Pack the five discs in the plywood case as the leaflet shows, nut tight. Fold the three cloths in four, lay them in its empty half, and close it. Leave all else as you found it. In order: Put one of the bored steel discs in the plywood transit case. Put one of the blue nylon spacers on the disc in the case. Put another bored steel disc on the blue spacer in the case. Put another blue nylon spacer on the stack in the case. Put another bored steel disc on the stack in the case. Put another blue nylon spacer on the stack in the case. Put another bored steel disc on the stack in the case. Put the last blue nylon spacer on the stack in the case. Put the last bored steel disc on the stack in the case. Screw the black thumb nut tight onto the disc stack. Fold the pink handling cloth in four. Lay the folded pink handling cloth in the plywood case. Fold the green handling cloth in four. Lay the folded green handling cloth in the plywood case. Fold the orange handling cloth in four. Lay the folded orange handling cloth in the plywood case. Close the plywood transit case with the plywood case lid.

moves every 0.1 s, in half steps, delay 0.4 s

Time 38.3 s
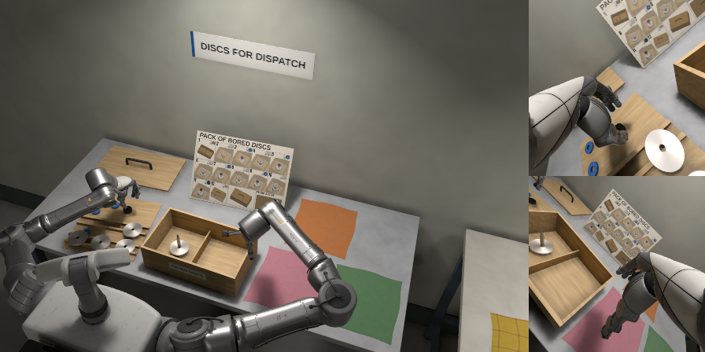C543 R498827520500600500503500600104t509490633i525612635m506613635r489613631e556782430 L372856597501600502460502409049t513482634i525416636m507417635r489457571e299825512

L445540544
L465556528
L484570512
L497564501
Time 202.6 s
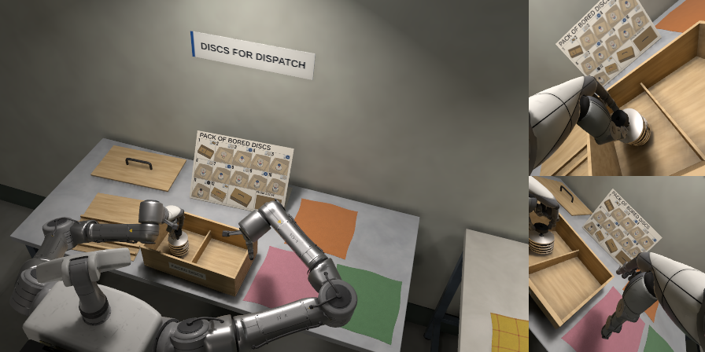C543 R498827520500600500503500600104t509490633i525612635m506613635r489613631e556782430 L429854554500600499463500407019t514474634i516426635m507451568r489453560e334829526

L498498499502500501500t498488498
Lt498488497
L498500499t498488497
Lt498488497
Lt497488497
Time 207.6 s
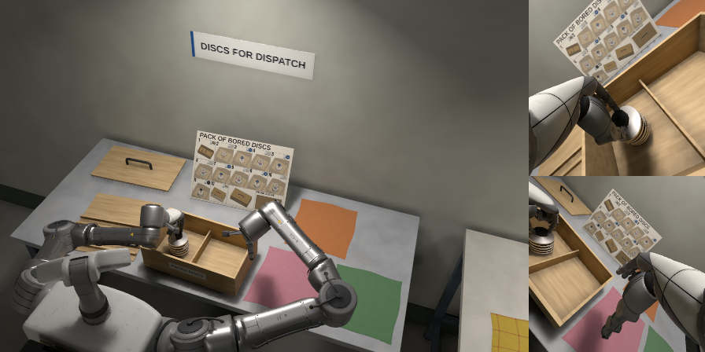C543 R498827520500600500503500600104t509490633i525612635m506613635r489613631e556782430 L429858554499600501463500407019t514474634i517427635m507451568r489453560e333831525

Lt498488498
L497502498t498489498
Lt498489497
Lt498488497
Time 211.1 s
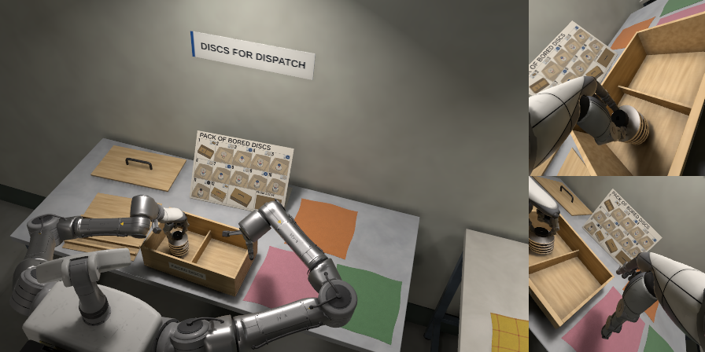C543 R498827520500600500503500600104t509490633i525612635m506613635r489613631e556782430 L429858554499600501416499445019t515474634i516426635m507451568r489453560e321823525

L496502500498532499500t500492499
L497502498500532500500t500492499
L497502498500524500500t500492499
Lt500492498
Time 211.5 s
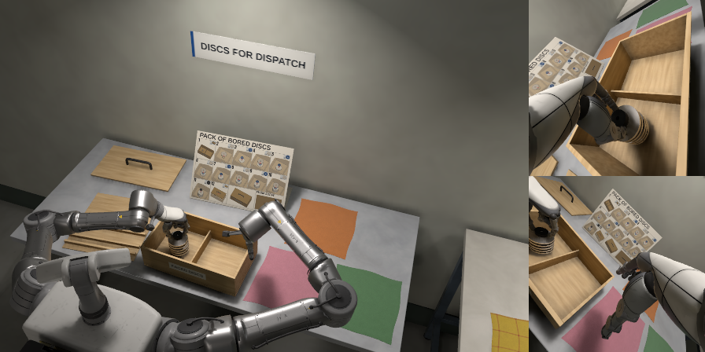C543 R498827520500600500503500600104t509490633i525612635m506613635r489613631e556782430 L429858554499600501406499466019t515474634i516426635m507451568r489453560e320818526

L497502498499504502500t500492498
Lt500492498
Lt500492499
L497502498498512499500t500492499
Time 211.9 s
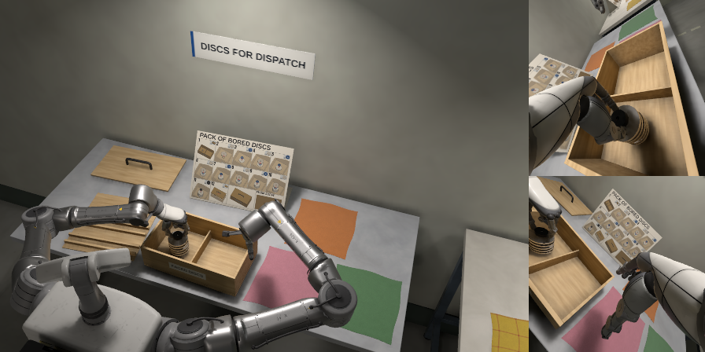C543 R498827520500600500503500600104t509490633i525612635m506613635r489613631e556782430 L429858553499600501401499485019t515474634i516426635m507451568r489453560e320816527

L496502500498534499500t500492499
L496502500499552502500t500492498
L497502498499558502500t500492498
L497502498499562502500t499493499i502510498
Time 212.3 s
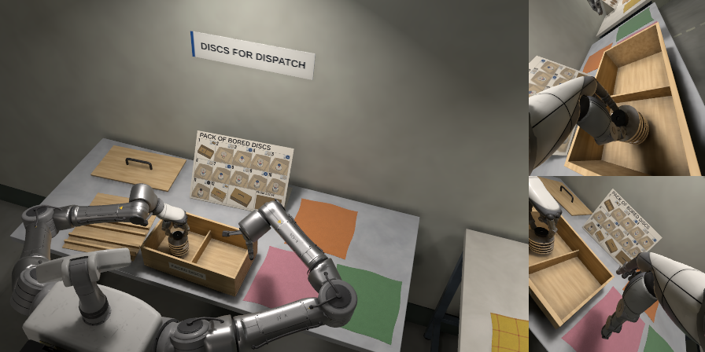C543 R498827520500600500503500600104t509490633i525612635m506613635r489613631e556782430 L429858553498600501401499486019t515474634i516426635m507451568r489453560e320815528

L497502498497570501500t499493499
L497502498497576501500t499493499
L497502498499578502500t499493499
L497502498498578503500t499492498
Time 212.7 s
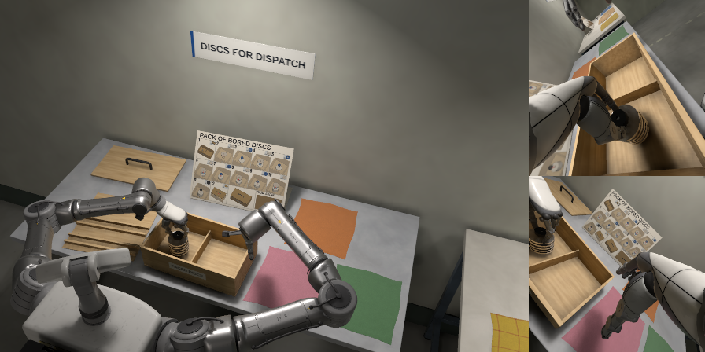C543 R498827520500600500503500600104t509490633i525612635m506613635r489613631e556782430 L429859553499600501403498523019t515474634i516425635m507451568r489453560e325811530

L497502498498578503500t499492498
L497500498499578502500t499492498
L497500498499578502500t499492499
L497502498498578503500t499492499
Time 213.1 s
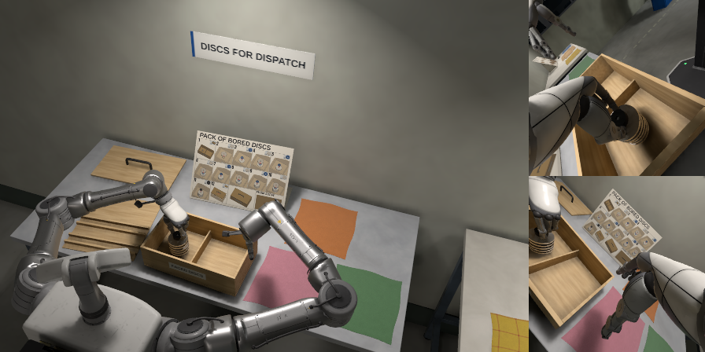C543 R498827520500600500503500600104t509490633i525612635m506613635r489613631e556782430 L429859553499600502428498570019t515474634i516426635m507451568r489453560e338810534

L497500498500578504500t499492499
L497500498501576503500t499492498
L497502498499576502500t499491498
L497500501499574502500t499491498
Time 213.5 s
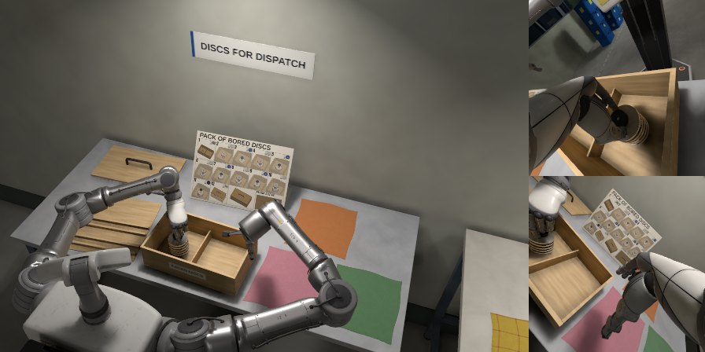C543 R498827520500600500503500600104t509490633i525612635m506613635r489613631e556782430 L428859554500600501477499597019t515474634i516426635m507451568r489453560e354808536

L498500499501570503500t499491498
L498500499501566503500t499491498
L496500500501564503500t499491498
L496500500499568502500t499491498
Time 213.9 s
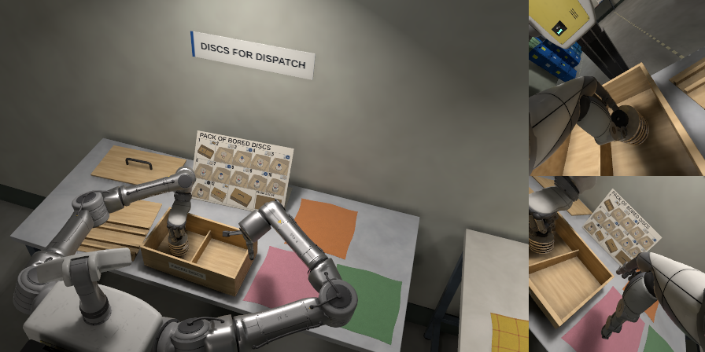C543 R498827520500600500503500600104t509490633i525612635m506613635r489613631e556782430 L428859553500600500532500595020t514475634i516427635m507451568r489453560e366805535

L497500498499574502500t499491498
L497500498500574500500t499491499
L497500498500550500500t499491499
L497500498502520501500t500491499
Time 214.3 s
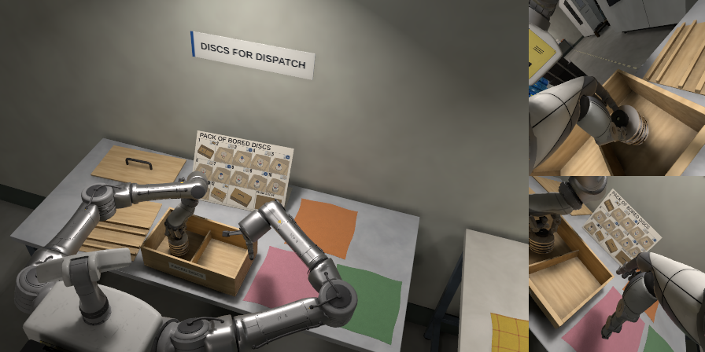C543 R498827520500600500503500600104t509490633i525612635m506613635r489613631e556782430 L428859554499600501573500569020t514475634i516427635m507451568r489453560e372794536

Lt500490498i501507498
L498500499500500500500t500490498
Lt500491498
Lt500491499i501508499
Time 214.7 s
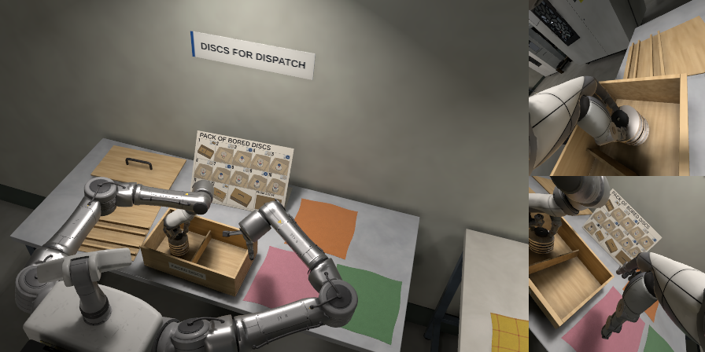C543 R498827520500600500503500600104t509490633i525612635m506613635r489613631e556782430 L428859554499600501595501532020t514475634i517427635m507451568r489453560e373791536

L497498498500500500500t500493499i501507499
Lt500497500i500503500
Lt500500499i500500499
Li500499500
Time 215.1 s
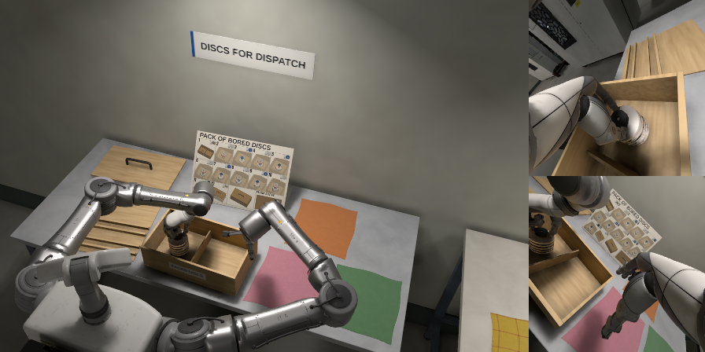C543 R498827520500600500503500600104t509490633i525612635m506613635r489613631e556782430 L428859554499600501595501531020t514475634i516426635m507451568r489453560e374791536

Lt500501500
Li500499500
Lt500502500i500498499
Lt499503500i500497500
Lt500502500
Li500497500m500501505r500502504
Li500498500m500501506r500503507
Li500498500m500500506r500503507
